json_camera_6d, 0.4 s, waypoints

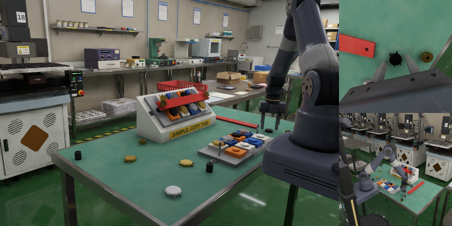R 472 66 1239, -3 96 26, 98 7 -16, 53. Base. Camera 404, 3 -96 -27
{"arm": {"position": [0.472, 0.066, 1.239], "rotation": [0.174, -0.255, 0.951, 0.984, 0.070, -0.161], "gripper": 0.053}, "base": [0.000, 0.000, 0.000]}

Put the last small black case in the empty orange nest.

{"arm": {"position": [0.472, 0.076, 1.242], "rotation": [0.174, -0.257, 0.951, 0.984, 0.070, -0.161], "gripper": 0.053}, "base": [0.000, 0.000, 0.000]}
